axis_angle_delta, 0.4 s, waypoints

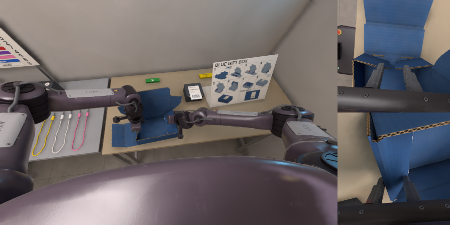R 478 -78 64, 50 22 -84, -7 97 22, 37. L 438 137 79, 2 14 -99, 100 8 3, 39. Base. Camera 121 -10 775, 49 -6 -87, -13 -99 0

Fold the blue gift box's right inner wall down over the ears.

right position: 0.1 -0.4 -1.8; rotation: -1.00 -0.06 0.00 12.6; gripper: 2.8
left position: -0.4 0.2 -0.8; rotation: 0.07 0.81 -0.58 0.4; gripper: 4.0
base: 0.0 0.0 0.0
